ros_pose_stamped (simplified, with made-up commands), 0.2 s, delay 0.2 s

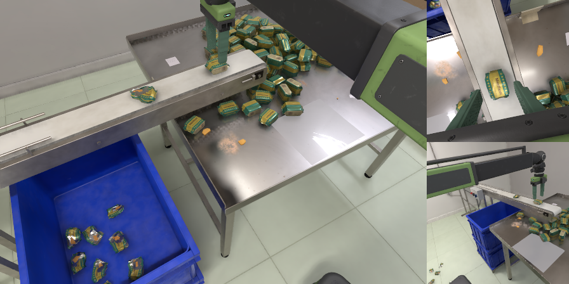R 874 -204 883, 0 0 -100, 96 -28 0, 62. Camera 361 255 1327, 47 -41 -78, -66 -75 -1
pose: {position: {x: 0.8744, y: -0.2039, z: 0.8830}, orientation: {x: 0.799, y: 0.602, z: 0.001, w: 0.001}}
gripper: {position: 0.0615}

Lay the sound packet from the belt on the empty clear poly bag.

pose: {position: {x: 0.8742, y: -0.2039, z: 0.8395}, orientation: {x: 0.799, y: 0.602, z: 0.001, w: 0.001}}
